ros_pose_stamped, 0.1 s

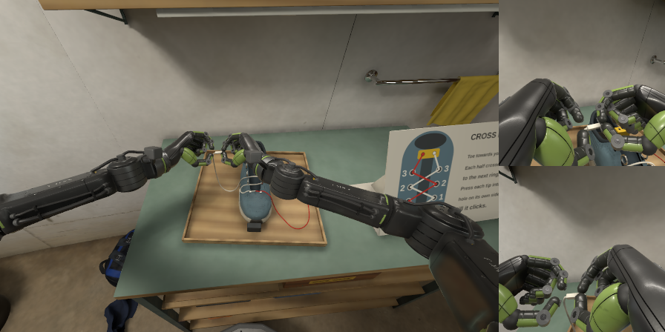R 548 90 181, 26 84 -47, 93 -8 36, 0, tips 17 37 107, 19 52 109, 7 45 63, -10 43 55, -22 42 50. L 546 111 179, 23 -80 -55, -93 -2 -36, 3, tips 17 -34 106, 18 -60 108, 6 -43 74, -10 -40 66, -22 -39 59. Base. Camera 104 3 572, 71 1 -71, 2 -100 0
right_pose: {position: {x: 0.5483, y: 0.0897, z: 0.1809}, orientation: {x: -0.567, y: -0.644, z: -0.468, w: 0.212}}
right_gripper: {position: 0.0000}
right_thumb: {thumb_x: 0.0174, thumb_y: 0.0369, thumb_z: 0.1072}
right_index: {index_x: 0.0195, index_y: 0.0524, index_z: 0.1087}
right_middle: {middle_x: 0.0067, middle_y: 0.0454, middle_z: 0.0626}
right_ring: {ring_x: -0.0105, ring_y: 0.0432, ring_z: 0.0553}
right_little: {little_x: -0.0219, little_y: 0.0421, little_z: 0.0501}
left_pose: {position: {x: 0.5456, y: 0.1114, z: 0.1793}, orientation: {x: 0.567, y: -0.672, z: 0.435, w: 0.194}}
left_gripper: {position: 0.0027}
left_thumb: {thumb_x: 0.0174, thumb_y: -0.0338, thumb_z: 0.1064}
left_index: {index_x: 0.0183, index_y: -0.0600, index_z: 0.1081}
left_middle: {middle_x: 0.0058, middle_y: -0.0430, middle_z: 0.0743}
left_ring: {ring_x: -0.0101, ring_y: -0.0402, ring_z: 0.0661}
left_little: {little_x: -0.0216, little_y: -0.0387, little_z: 0.0592}
base: {forward: 0.0000, left: 0.0000, turn_left: 0.000}

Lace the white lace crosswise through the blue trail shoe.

right_pose: {position: {x: 0.5484, y: 0.0898, z: 0.1808}, orientation: {x: -0.567, y: -0.644, z: -0.468, w: 0.212}}
right_thumb: {thumb_x: 0.0190, thumb_y: 0.0486, thumb_z: 0.0998}
right_index: {index_x: 0.0215, index_y: 0.0419, index_z: 0.1013}
right_middle: {middle_x: 0.0067, middle_y: 0.0453, middle_z: 0.0627}
right_ring: {ring_x: -0.0100, ring_y: 0.0428, ring_z: 0.0555}
right_little: {little_x: -0.0215, little_y: 0.0421, little_z: 0.0504}
left_pose: {position: {x: 0.5480, y: 0.1060, z: 0.1768}, orientation: {x: 0.563, y: -0.659, z: 0.456, w: 0.204}}
left_gripper: {position: 0.0032}
left_thumb: {thumb_x: 0.0174, thumb_y: -0.0339, thumb_z: 0.1064}
left_index: {index_x: 0.0182, index_y: -0.0600, index_z: 0.1081}
left_middle: {middle_x: 0.0057, middle_y: -0.0431, middle_z: 0.0745}
left_ring: {ring_x: -0.0101, ring_y: -0.0404, ring_z: 0.0660}
left_little: {little_x: -0.0214, little_y: -0.0387, little_z: 0.0592}
base: {forward: 0.0001, left: 0.0000, turn_left: 0.000}
